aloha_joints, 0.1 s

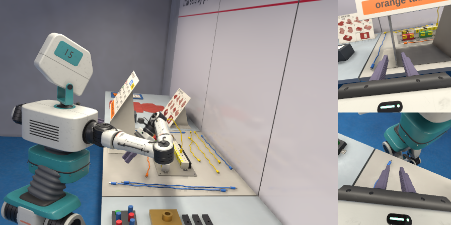R joints 92 98 -79 130 -43 108 -97, 167 -305 121, -45 41 -79, 67 74 1, 32. L joints 67 50 -73 72 -29 37 -81, 670 168 92, 52 -82 -24, -84 -54 0, 44. Torso joints 292. Base. Camera -1082 -950 752, 91 33 -25, 36 -93 11
[1.172, 0.872, -1.283, 1.260, -0.507, 0.644, -1.409, 0.34, 1.612, 1.717, -1.382, 2.262, -0.759, 1.881, -1.686, 0.25, 0.292, 0.000, 0.000, 0.000]

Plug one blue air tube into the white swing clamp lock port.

[1.167, 0.871, -1.275, 1.261, -0.516, 0.644, -1.405, 0.34, 1.605, 1.839, -1.540, 2.286, -0.737, 1.844, -1.766, 0.25, 0.293, 0.000, 0.000, 0.000]
